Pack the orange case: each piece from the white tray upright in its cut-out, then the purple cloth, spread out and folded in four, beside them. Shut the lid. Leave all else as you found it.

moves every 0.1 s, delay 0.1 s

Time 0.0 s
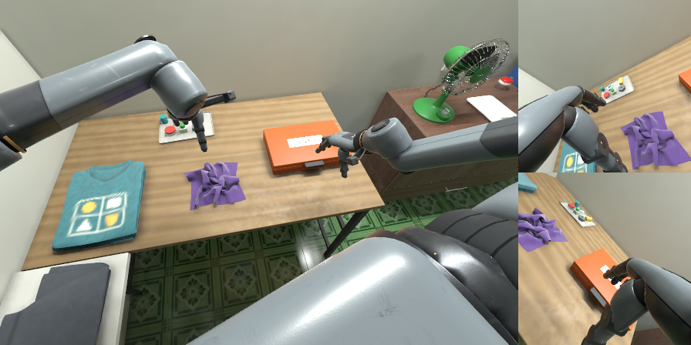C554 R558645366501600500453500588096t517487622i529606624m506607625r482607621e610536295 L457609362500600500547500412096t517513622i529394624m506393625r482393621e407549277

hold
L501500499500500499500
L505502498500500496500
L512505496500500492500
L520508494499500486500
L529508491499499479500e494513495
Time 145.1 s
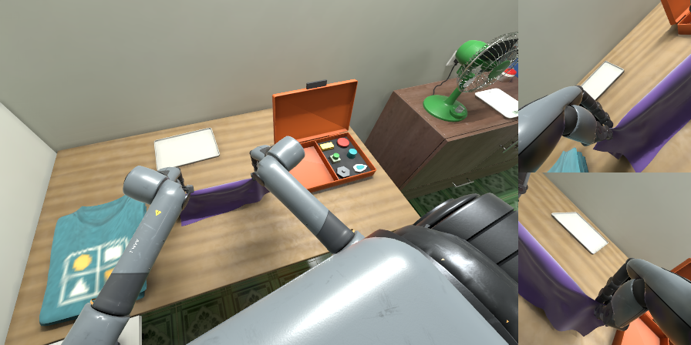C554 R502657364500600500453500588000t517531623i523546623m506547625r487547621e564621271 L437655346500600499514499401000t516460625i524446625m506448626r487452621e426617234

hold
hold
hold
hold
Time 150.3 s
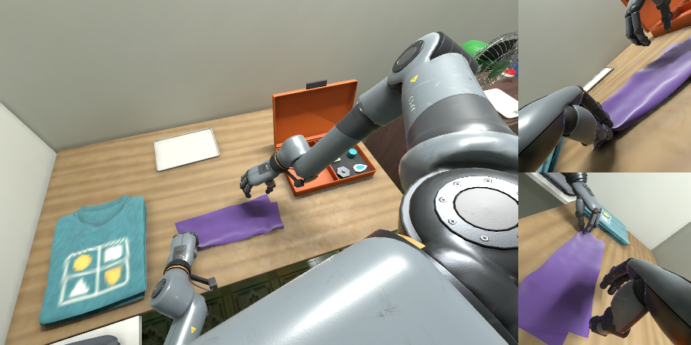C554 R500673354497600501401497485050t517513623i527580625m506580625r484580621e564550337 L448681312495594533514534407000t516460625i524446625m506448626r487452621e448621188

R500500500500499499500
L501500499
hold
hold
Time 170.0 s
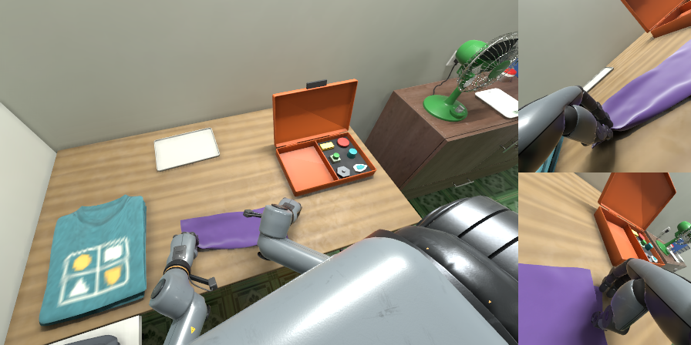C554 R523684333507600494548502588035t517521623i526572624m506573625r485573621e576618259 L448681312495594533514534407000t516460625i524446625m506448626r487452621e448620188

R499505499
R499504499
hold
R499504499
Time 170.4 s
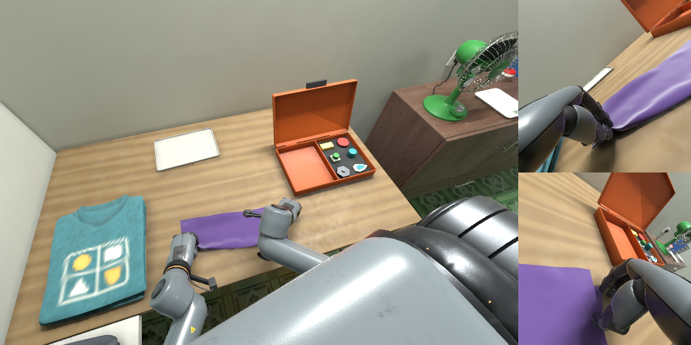C554 R523684333507600494548502588035t517521623i526572624m506573625r485573621e576618259 L448681312495594533514534407000t516460625i524446625m506448626r487452621e448620188

hold
Ri500502501
hold
Rt500500501
hold
R499504498500499499500
R499504498502499498500t500500499
Ri500502500
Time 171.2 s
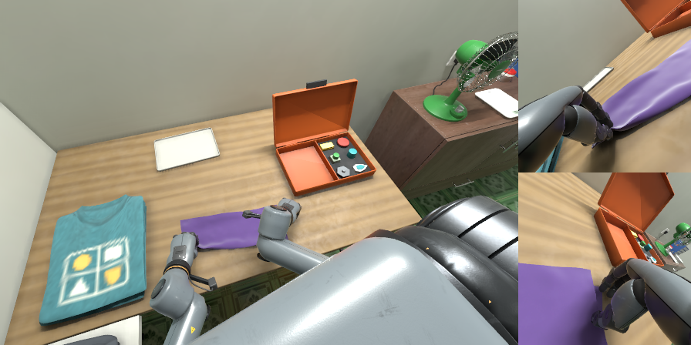C554 R523684333508600496547500588035t517521624i526573625m506573625r485573621e576618259 L448681312495594533514534407000t516460625i524446625m506448626r487452621e448620188

hold
Rt501499500
hold
Rt501498501
hold
Rt501494501i500504500m500504500r500503500
R501504498500496500500t501487501i501511500m500509500r499509500
R502504496500492500500t501479499i502518499m500514499r499514500
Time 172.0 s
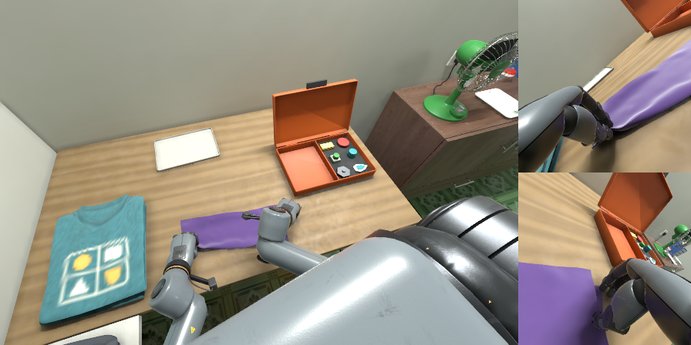C554 R523684333508600497547499588036t516521623i526574625m506574625r485574621e576618259 L448681312495594533514534407000t516460625i524446625m506448626r487452621e448620188

R502504495500491499500t501472498i502521498m500516499r499516500
R502503495500492499500t501473497i501512500m500513500r499513500
R502503495500493500500t501481497i500503500
R501502495500493500500t500490498i500498501m500503500
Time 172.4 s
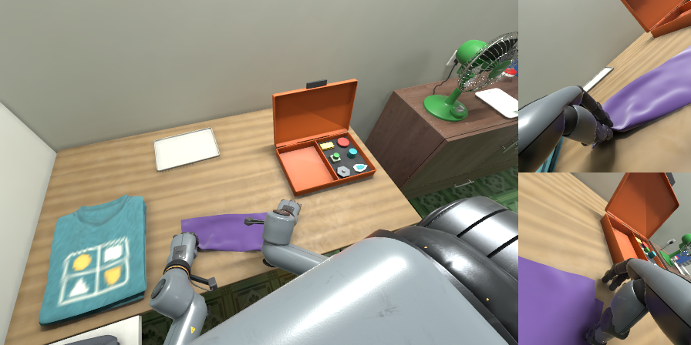C554 R523685332509600497536499593083t518495622i528596624m506592625r483592622e580616259 L448681312495594533514534407000t516460625i524446625m506448626r487452621e448620188

R501502495500494500500t500497500
R502502496500494500500t499505502
R502503496500494500500t499510503i500497501
R501503495500495500500t499512502
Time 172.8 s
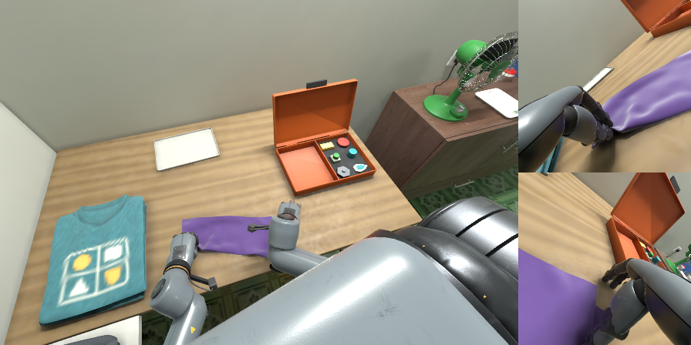C554 R524685330509600499527499596093t518486621i528596624m506595625r483595621e584614258 L448681312495594533514534407000t516460625i524446625m506448626r487452621e448620188

R502503495500496500500t499512501i500497500
R503504496500496500500t499512501
R503504497500495499500t499510501i500498500
R503504497500496499500t499508501
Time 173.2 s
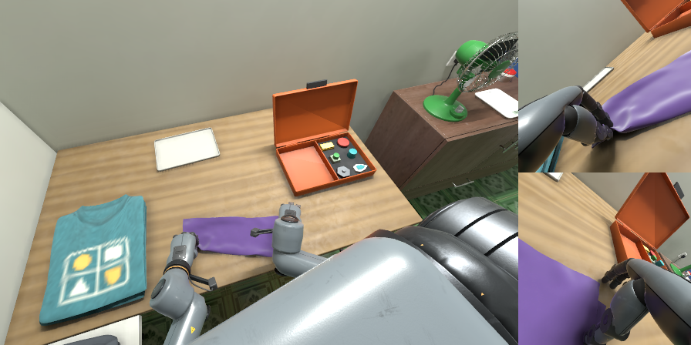C554 R524685329508600499521499598081t517496623i528593625m506595625r483595621e587612258 L448681312495594533514534407000t516460625i524446625m506448626r487452621e448620188

R503504497501497499500t499507501
hold
R503504498t498505501i500501500
R503504499
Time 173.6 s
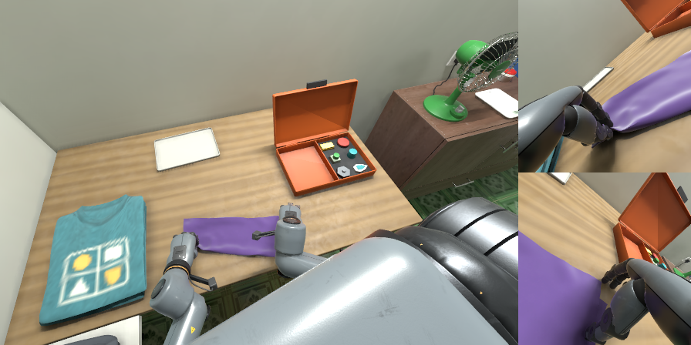C554 R524684328509600499516499599077t518500623i528593625m506595625r483595621e588611258 L448681312495594533514534407000t516460625i524446625m506448626r487452621e448620188

hold
Rt498502500
R503503500t499504500i500497500m500497500r500498500 Lt503481493i499509496r500499500
R503499500t500508500i499492500m500491500r501492500 L501500499t502491496i500501498m500499498r499492501
R502492500t500511500i499489500m500488500r501489500 L501500497t501510499i501488500m500487500r498480502
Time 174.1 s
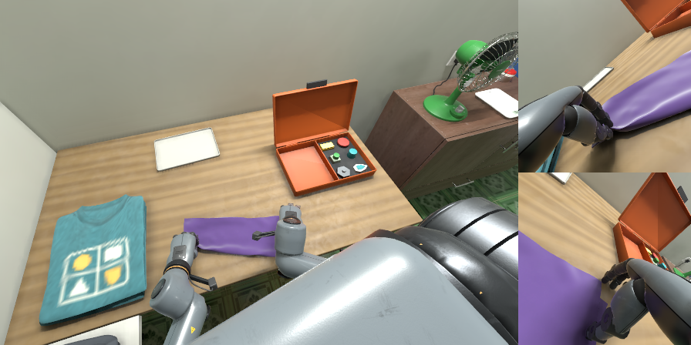C554 R524684327509600499516500599074t517502624i528592625m506593625r483593621e588611258 L448681312495594533514534407000t516460624i524446625m506448626r487452621e448620188

R499481500501499500500t500506500i500495500m500493500r501494500 L502500495t501521500i502482500m500483500r498478501
R496474500501497500500t500505500i500498500m500499500r501494500 L502499493t500523500i502481500m500481499r498482499
R492480499500491500500t501511499i500494500m500497500r501494500 L503498490t500514500i501489500m500488499r499490498
R489490498499484500500t500503500i500496500m500496500r500496499 L504495487i500496500
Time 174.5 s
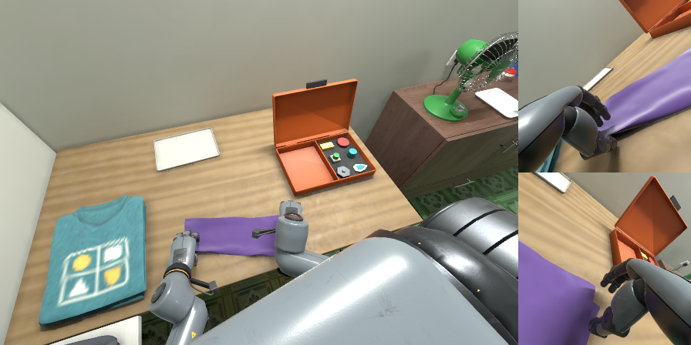C554 R523676327509600500513499599056t517512624i527584625m506585625r484583621e590610257 L449680309495594533514534407034t517478624i526427625m506428625r485428622e449620186

R486496498499481501500i500498500m500498500e512490515 L504485487
R485498499500481501500i500499500m500498500e511491516 L500476488499501500500
R484498498500481501500e509492516 L486471491496504500500
R483497498499481501500 L470471494491507500500
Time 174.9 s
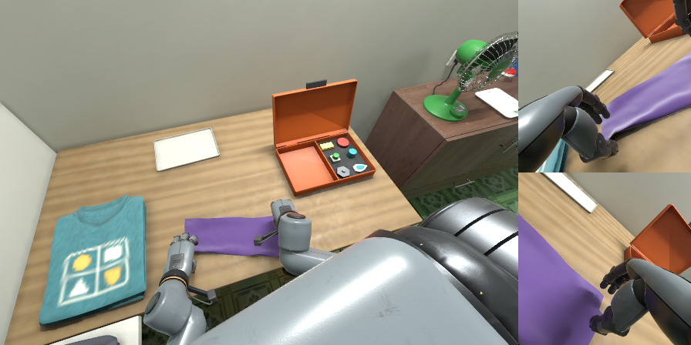C554 R517675326508600501485500599050t517514624i527580625m506581625r484580621e594606262 L449673304496595532513533406040t517481624i526425625m506425624r485425621e447617179

R482497498499482501500 L459474498488510500500
R483498499499482501500 L454477500486512500500e411470521
R484499499499481501500 L453478501486512500500e417460525
R485499498499481502500 L454478502486511500500
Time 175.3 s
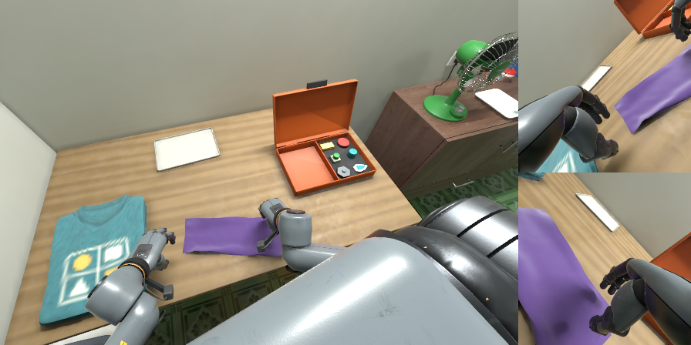C554 R510674326507600502458501591050t517514624i527580625m506580625r484580621e598603269 L433662302499599516498516401040t517481624i526425625m506425624r485425621e414609183

R485498498499482502500 L461481501488509499500
R485498498499482501500 L470484501491507499500
R484499498500481501500 L483490501495504500500
R484499498500481501500 L494496501
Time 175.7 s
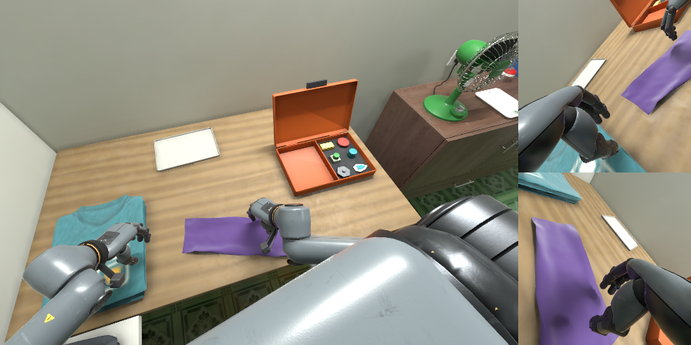C554 R502673325505600502434501575050t517514624i527580625m506580625r484580621e598600278 L418655301500600500485500401040t517481624i526425625m506425624r485425621e391592191

R484499498499481501500 L499500500
R484499499499481501500 L500500500500500500500
R484500499499482501500
R484500499499482501500
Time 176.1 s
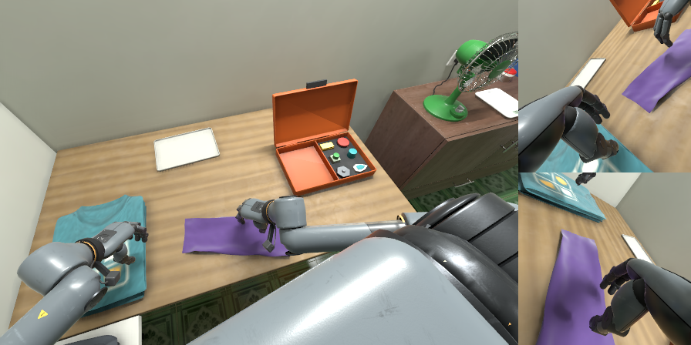C554 R495673324503600503415501553050t517514624i527580625m506580625r484580621e597597289 L417655301500600499485499401040t517481624i526425625m506425624r485425621e389590192

R484501498499481501500
R484501498499481501500
R484500499499481501500
R483500499499481501500
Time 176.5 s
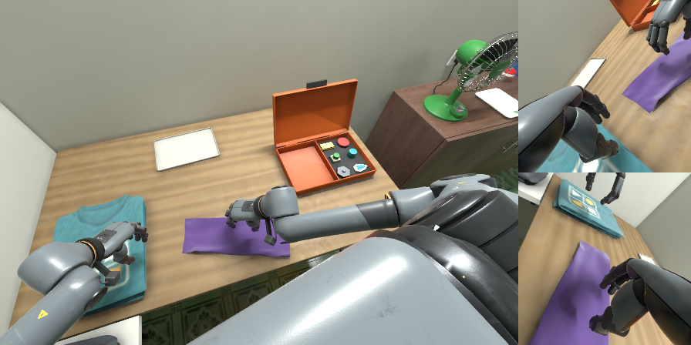C554 R488674323501600502404501527050t517514624i527580625m506580625r484580621e593593301 L417655301500600499485499401040t517481624i526425625m506425624r485425621e389590192

R484500499499482501500
R485500499499484501500
R491500499500490501500
hold
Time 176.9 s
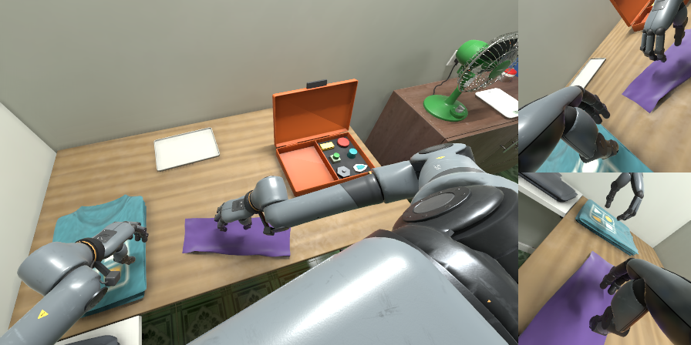C554 R482674322500600501400500502050t517514624i527580625m506580625r484580621e586587314 L417655301500600499485499401040t517481624i526425625m506425624r485425621e389590192

hold
R500499500
hold
R500502500
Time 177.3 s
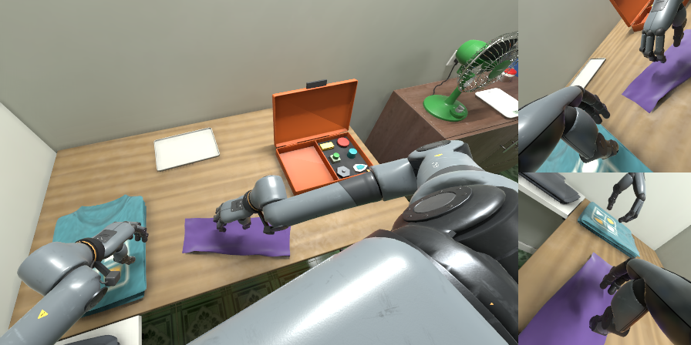C554 R481674322499600501400499501050t517514624i527580625m506580625r484580621e584587315 L417655301500600499485499401040t517481624i526425625m506425624r485425621e389590193

R501511498
R502520496499501499500
R503524496
R502523496
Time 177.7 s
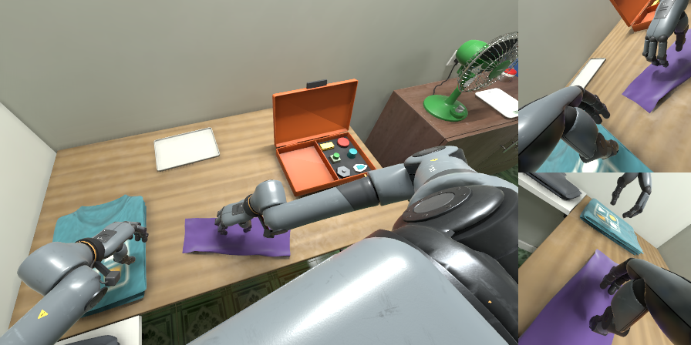C554 R482680321500600500400500502050t517514624i527580625m506580625r484580621e584589314 L417655301500600499485499401040t517481624i526425625m506425624r485425621e389590192

R502515498
R501507499
R500503500
hold
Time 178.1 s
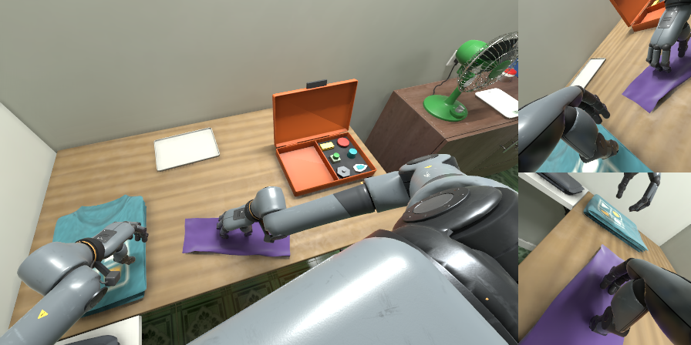C554 R482685321500600500400500502050t517513624i527580625m506580625r484580621e582593312 L417655301500600500485500401040t517481624i526425625m506425624r485425621e389590193

R501504500
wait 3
R501503500500500499500
R501503500500500498500
hold
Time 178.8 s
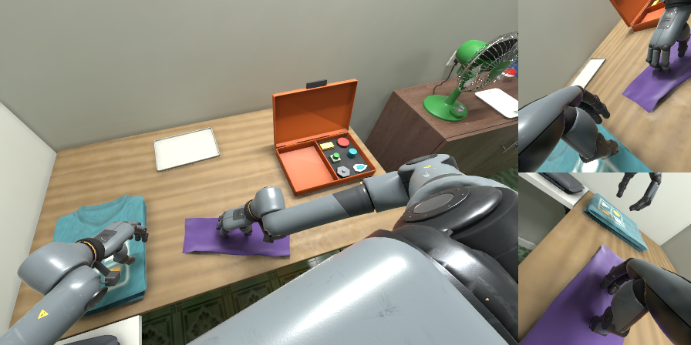C554 R482685321501600500400501502050t517513624i527580625m506580625r484580621e582593312 L417655301500600500485500401040t517481624i526425625m506425624r485425621e389590193

R501503500499500499500i500501500
Rt500501499
hold
hold
